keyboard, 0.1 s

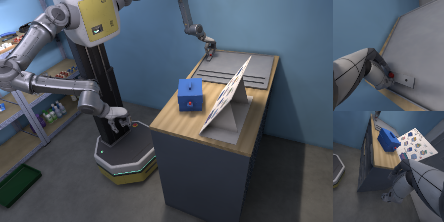R -287 743 835, 0 100 0, 86 0 51, 31, tips 13 18 134, 16 83 135, 7 47 80, -11 44 71. L 257 840 1727, 0 100 0, -94 0 -34, 13, tips 15 -30 134, 16 -72 135, 7 -47 80, -11 -44 71. Base. Camera 1700, -7 62 78, 99 11 0

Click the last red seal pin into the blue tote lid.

L> f1 x5 thumb 1 -1 0 index 0 2 0
